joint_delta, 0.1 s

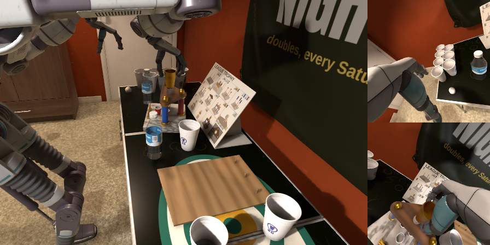R joints 119 9 -108 115 52 -86 112, 581 182 259, 2 -1 -100, 100 0 2, 62, tips 22 17 153, 34 99 155, 9 100 154. L joints -15 31 62 143 48 -90 22, 314 581 284, 2 2 -100, -87 -50 -3, 119, tips 21 14 152, 30 -130 154, 6 -130 154. Torso joints 476. Base. Camera 333 -846 624, 26 81 -52, 96 -28 5

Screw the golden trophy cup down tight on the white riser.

R520568475528460716263499t500500500i500500500m500499500 L500500499500499500500500 B500500500
